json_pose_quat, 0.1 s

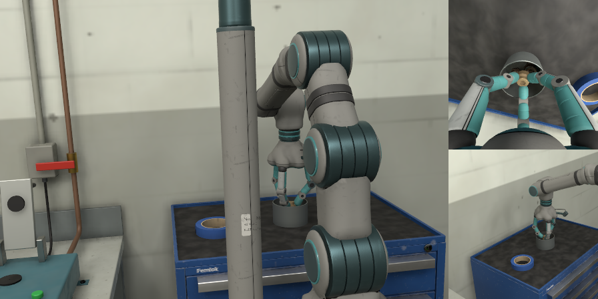R 557 -49 63, 5 0 -100, 12 99 1, 21, tips 0 -21 178, 17 10 178, -17 11 178. Camera -714 292 468, 98 -12 -19, -13 -99 -4
{"arm": {"position": [0.557, -0.049, 0.063], "rotation": [0.025, 0.058, 0.998, 0.002], "gripper": 0.021, "thumb": [0.000, -0.021, 0.178], "index": [0.017, 0.010, 0.178], "middle": [-0.017, 0.011, 0.178]}}

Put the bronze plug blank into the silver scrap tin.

{"arm": {"position": [0.558, -0.049, 0.063], "rotation": [0.026, 0.058, 0.998, 0.001], "gripper": 0.006, "thumb": [0.000, -0.004, 0.169], "index": [0.000, -0.002, 0.166], "middle": [0.000, -0.002, 0.165]}}
